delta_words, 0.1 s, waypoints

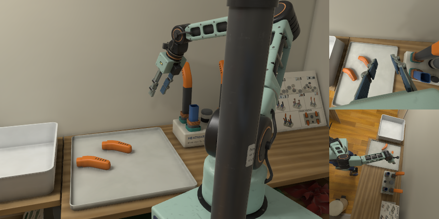R -23 350 1151, -33 86 38, 78 2 63, 49. Base. Camera 608, 0 35 94, 100 -1 0

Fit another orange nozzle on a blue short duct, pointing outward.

R left 57 down 50 near 22 tipaway 1 ccw 9 tipleft 1 B500500500
